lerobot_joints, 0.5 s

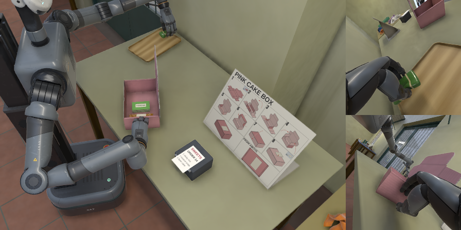R joints -23 51 10 125 122 -66 -75, 373 -205 47, 14 60 -79, 18 77 61, 29, tips 17 24 123, 26 70 124, 6 70 125, -15 71 121. L joints 46 55 -15 53 90 -93 -77, 618 452 76, 0 0 -100, -31 95 0, 35, tips 17 -20 124, 26 -72 124, 6 -72 125, -14 -67 121. Torso joints 579. Base. Camera 366 -1006 1107, 12 62 -77, 98 -19 0
{"right_j1.pos": -23.4, "right_j2.pos": 50.6, "right_j3.pos": 9.8, "right_j4.pos": 124.7, "right_j5.pos": 122.2, "right_j6.pos": -65.6, "right_j7.pos": -75.1, "right_grip.pos": 31, "right_thumb_x.pos": 17.0, "right_thumb_y.pos": 24.2, "right_thumb_z.pos": 123.1, "right_index_x.pos": 25.6, "right_index_y.pos": 70.1, "right_index_z.pos": 124.4, "right_middle_x.pos": 5.6, "right_middle_y.pos": 70.1, "right_middle_z.pos": 124.7, "right_ring_x.pos": -14.7, "right_ring_y.pos": 70.5, "right_ring_z.pos": 120.7, "left_j1.pos": 45.7, "left_j2.pos": 54.8, "left_j3.pos": -15.0, "left_j4.pos": 52.6, "left_j5.pos": 90.4, "left_j6.pos": -93.1, "left_j7.pos": -76.7, "left_grip.pos": 36, "left_thumb_x.pos": 17.3, "left_thumb_y.pos": -20.5, "left_thumb_z.pos": 123.9, "left_index_x.pos": 25.8, "left_index_y.pos": -71.8, "left_index_z.pos": 124.4, "left_middle_x.pos": 5.6, "left_middle_y.pos": -71.7, "left_middle_z.pos": 124.6, "left_ring_x.pos": -14.3, "left_ring_y.pos": -66.6, "left_ring_z.pos": 121.0, "t1.pos": 579.2, "forward.pos": 0.0, "left.pos": 0.0, "turn_left.pos": 0.0}

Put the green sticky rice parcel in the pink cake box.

{"right_j1.pos": -23.5, "right_j2.pos": 50.6, "right_j3.pos": 9.9, "right_j4.pos": 124.7, "right_j5.pos": 122.2, "right_j6.pos": -65.6, "right_j7.pos": -75.1, "right_grip.pos": 31, "right_thumb_x.pos": 17.1, "right_thumb_y.pos": 23.9, "right_thumb_z.pos": 123.2, "right_index_x.pos": 25.6, "right_index_y.pos": 70.3, "right_index_z.pos": 124.4, "right_middle_x.pos": 5.6, "right_middle_y.pos": 70.4, "right_middle_z.pos": 124.8, "right_ring_x.pos": -15.1, "right_ring_y.pos": 70.7, "right_ring_z.pos": 120.7, "left_j1.pos": 32.9, "left_j2.pos": 60.1, "left_j3.pos": -10.1, "left_j4.pos": 86.3, "left_j5.pos": 96.0, "left_j6.pos": -95.2, "left_j7.pos": -60.6, "left_grip.pos": 33, "left_thumb_x.pos": 17.1, "left_thumb_y.pos": -22.5, "left_thumb_z.pos": 123.6, "left_index_x.pos": 25.9, "left_index_y.pos": -71.6, "left_index_z.pos": 124.6, "left_middle_x.pos": 5.6, "left_middle_y.pos": -70.7, "left_middle_z.pos": 124.6, "left_ring_x.pos": -14.4, "left_ring_y.pos": -65.6, "left_ring_z.pos": 120.7, "t1.pos": 579.3, "forward.pos": 0.0, "left.pos": 0.0, "turn_left.pos": 0.0}
